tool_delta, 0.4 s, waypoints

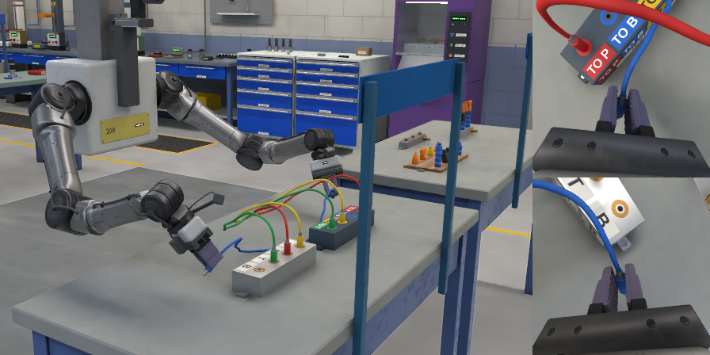R -118 554 1395, 62 79 0, 44 -35 -82, 14. L 206 552 1954, 21 83 -52, -97 24 -1, 14. Base. Camera 1460, 0 25 97, 100 -1 0

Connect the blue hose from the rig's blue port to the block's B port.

R552494509477534534486 L558490519522539472486 B500500500
